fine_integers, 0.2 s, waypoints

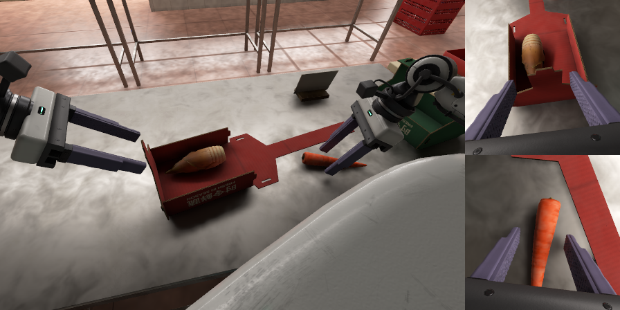R 295 -464 25, 25 30 -92, 76 -65 0, 66. L 488 -60 139, -16 -70 -70, -97 23 0, 80. Base. Head -35 49. Camera 134 -45 464, 54 -38 -75, -58 -82 0
29475,-46372,2488,-26527,-12249,-5359,6604,48806,-6036,13937,15177,-19100,6381,8019,0,0,0,-6172,8500

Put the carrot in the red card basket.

29453,-46371,1747,-26585,-12238,-5416,6604,48809,-6014,13997,15172,-19095,6379,8019,5,4,4,-6080,8493
